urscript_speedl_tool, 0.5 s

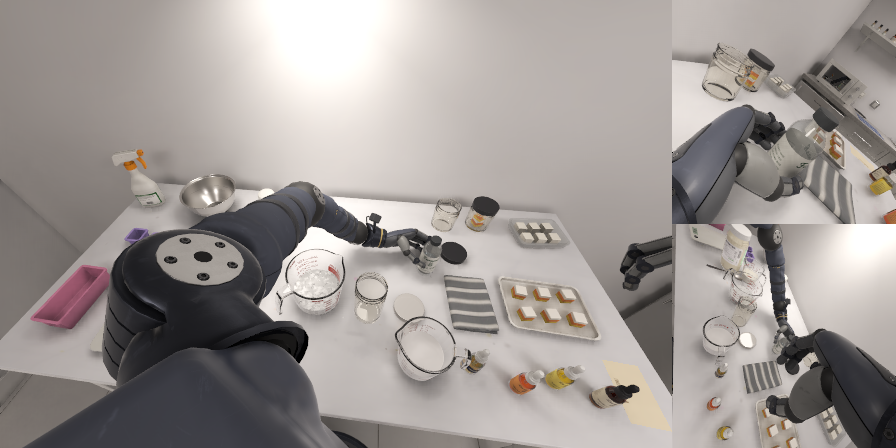R 428 320 180, -6 100 1, -69 -4 72, 43, tips 15 18 125, 24 76 125, 6 76 125, -10 40 66, -22 39 60. L 269 635 478, 68 26 -69, -72 6 -69, 53, tips 15 -13 125, 21 -80 126, 4 -80 126, -13 -79 121, -28 -78 110. Camera 1578, 0 72 69, 100 0 0

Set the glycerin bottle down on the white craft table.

speedl(in_tool([0.000, 0.000, 0.000, 0.00, 0.00, 0.00]), a=5) # right
rq_move(141) # right
set_thumb([0.000, 0.000, 0.000]) # right
set_index([0.000, 0.000, 0.000]) # right
set_middle([0.000, 0.000, 0.000]) # right
set_ring([0.000, 0.000, 0.000]) # right
set_little([0.000, 0.000, 0.000]) # right
speedl(in_tool([-0.001, 0.001, -0.004, 0.00, 0.00, 0.00]), a=5) # left
rq_move(59) # left
set_thumb([0.000, 0.010, 0.000]) # left
set_index([0.000, -0.011, 0.000]) # left
set_middle([0.000, -0.011, 0.000]) # left
set_ring([0.000, -0.013, 0.000]) # left
set_little([0.000, -0.016, -0.002]) # left
